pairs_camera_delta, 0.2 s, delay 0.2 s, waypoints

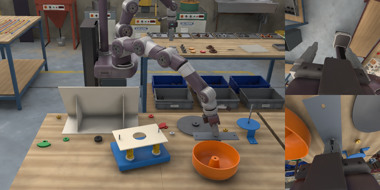R 372 189 1489, 29 85 44, -4 -45 89, 10. L 204 -423 2153, -2 89 45, 4 45 -89, 94. Base. Camera 914, 2 -89 -45

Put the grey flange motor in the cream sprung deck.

R: position x=-29 y=-50 z=-36 rotation rx=-0.5 ry=+0.0 rz=+0.0 grip=-9 | L: position x=-1 y=+0 z=+0 rotation rx=-0.1 ry=+0.0 rz=-0.1 | base forward=+0 left=+0 turn_left=+0.0
